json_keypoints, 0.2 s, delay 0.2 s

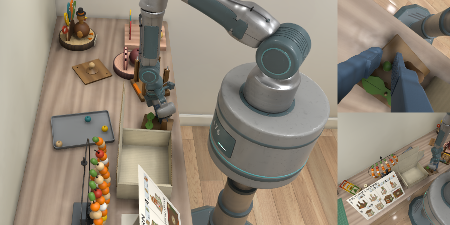R 230 -306 28, -26 12 -96, 1 99 13, 22. Base. Camera 734 757 1218, -32 -64 -70, -93 35 10
{"arm": {"points": [260.9, -320.9, 142.5, 229.8, -326.8, 24.9, 230.1, -285.0, 30.2]}, "base": [0.0, 0.0, 0.000]}

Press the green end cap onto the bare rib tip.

{"arm": {"points": [261.0, -321.0, 142.6, 229.9, -315.9, 26.3, 230.0, -295.9, 28.9]}, "base": [0.1, 0.1, 0.000]}
